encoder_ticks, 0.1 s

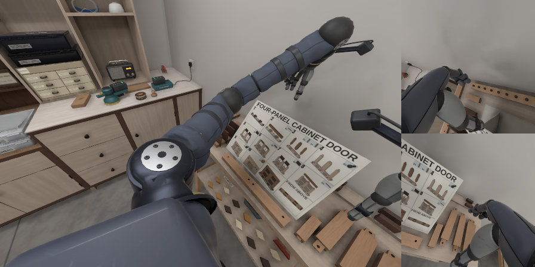R joints 113 12 -87 112 -103 95 -81, 439 48 300, 0 0 -100, 100 0 0, 96, tips 15 -12 123, 21 106 124, 4 106 125, -13 107 122, -28 104 102. L joints 84 41 -43 73 31 -115 57, 631 424 339, -3 -2 -100, -57 -82 3, 81, tips 15 2 124, 24 -92 126, 6 -96 125, -10 -40 66, -21 -39 60. Torso joints 723. Base. Head 68 42. Camera 82 78 581, 28 69 -67, 93 -37 0
3332,2187,1063,3320,879,3134,1122,96,15,-12,123,21,106,124,4,106,125,-13,107,122,-28,104,102,3002,2513,1553,2881,2400,741,2695,81,15,2,124,24,-92,126,6,-96,125,-10,-40,66,-21,-39,60,723,0,0,2048,2822,2527

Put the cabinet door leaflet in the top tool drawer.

3332,2187,1063,3320,879,3134,1122,96,15,-12,123,21,106,124,4,106,125,-13,107,122,-28,104,102,2982,2516,1572,2908,2459,747,2631,61,15,-10,124,24,-81,126,6,-84,125,-10,-40,66,-21,-39,60,723,0,0,2048,2820,2527
